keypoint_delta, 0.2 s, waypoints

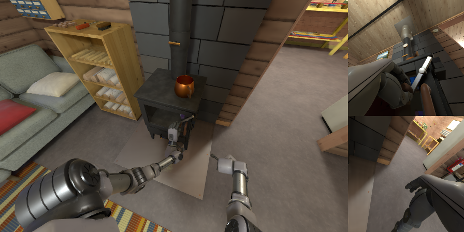R 342 820 260, 0 100 0, 82 0 58, 96, tips 15 -12 123, 26 105 124, 5 106 125, -16 106 122, -40 102 103. L 45 719 517, 43 8 90, 29 93 -22, 14, tips 13 -29 124, 21 -58 124, 5 -58 124, -12 -56 122, -30 -57 109. Base. Camera 1328, 0 77 64, 100 0 0

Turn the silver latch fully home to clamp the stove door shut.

R499500501 L493484504491490504504515496t508456477i498518491m500509495r499499500l500500500 B500500500
